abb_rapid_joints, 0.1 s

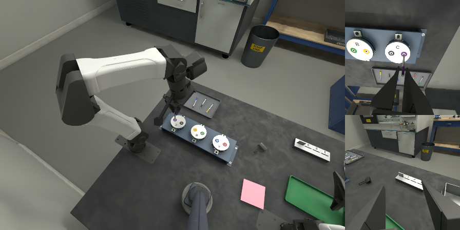R joints -65 3 143 61 18 54, 283 -368 128, 80 53 -27, 58 -80 14, 75. L joints 30 -24 124 66 95 21, 219 210 115, 25 -3 -97, 14 99 0, 14. Camera -99 36 633, 48 28 -83, 51 -86 0
T_ROB_R: MoveAbsJ [-64.8,3.4,142.9,60.5,17.7,53.8], vmax, fine, tool0;
T_ROB_R: g_MoveTo 75.0;
T_ROB_L: MoveAbsJ [29.7,-23.6,123.8,66.4,95.5,20.9], vmax, fine, tool0;
T_ROB_L: g_MoveTo 14.0;

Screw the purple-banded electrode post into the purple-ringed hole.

T_ROB_L: MoveAbsJ [29.9,-22.8,123.0,69.7,100.6,44.6], vmax, fine, tool0;
T_ROB_L: g_MoveTo 13.7;
